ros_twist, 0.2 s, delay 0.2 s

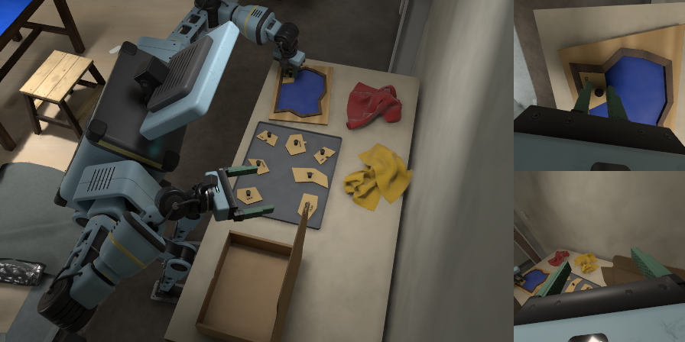R 456 -272 1210, 89 41 -21, 42 -91 4, 110. L 472 513 837, 8 15 -98, 90 -44 0, 27. Base. Camera 558 -896 2180, -10 57 -82, 99 12 -3

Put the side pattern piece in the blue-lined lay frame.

right_twist: {linear: {x: 0.000, y: 0.000, z: 0.000}, angular: {x: 0.00, y: 0.00, z: 0.00}}
right_gripper: {position: 0.110}
left_twist: {linear: {x: -0.020, y: -0.146, z: 0.117}, angular: {x: 0.00, y: -0.05, z: -0.53}}
left_gripper: {position: 0.027}
cmd_vel: {linear: {x: 0.000, y: 0.000}, angular: {z: 0.00}}
